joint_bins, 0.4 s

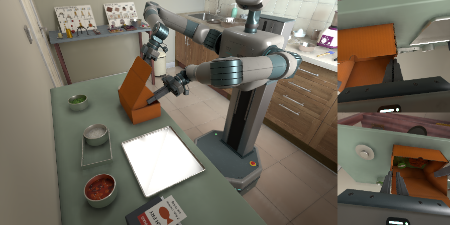R joints 122 51 -111 129 -108 76 87, 606 -254 1014, 57 -4 -82, 11 99 2, 16. L joints 102 6 -113 122 -155 99 121, 645 -58 969, 94 -6 -34, 6 100 -2, 2. Torso joints 608. Base. Camera 990 654 1477, -44 -67 -60, -84 55 0

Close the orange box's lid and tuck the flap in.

143 132 132 114 166 135 66 31 128 128 128 128 128 128 128 0 128 128 128 128
